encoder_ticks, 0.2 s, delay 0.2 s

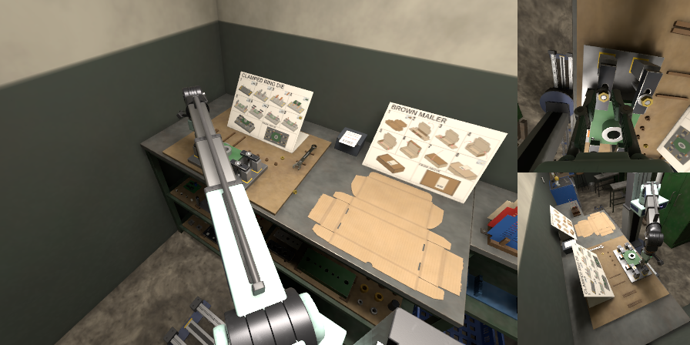R joints 36 95 177 177 0 -94 134, 705 -480 125, 0 0 -100, 18 -98 1, 27. Torso joints 658. Base. Camera 1 102 792, 41 -59 -70, -83 -56 0
2460,3124,177,177,2046,975,3568,27,658,0,0,2048

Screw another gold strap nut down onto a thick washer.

2461,3134,177,177,2046,965,3516,34,658,0,0,2048
